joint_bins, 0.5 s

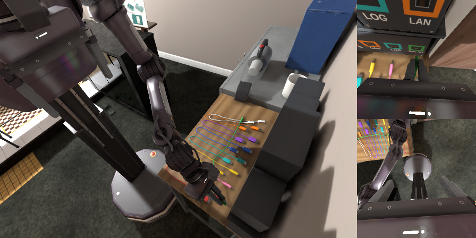R joints 155 16 -111 124 -50 50 -156, 308 -6 495, 0 0 -100, 0 -100 0, 110. L joints 13 12 -45 79 19 -50 32, 572 72 75, 64 2 -77, 3 -100 0, 7. Torso joints 874. Base. Camera 627 -61 676, -49 41 -77, 77 61 -16

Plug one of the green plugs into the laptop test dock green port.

128 128 128 128 128 128 128 255 128 128 129 128 127 128 128 0 128 128 128 128
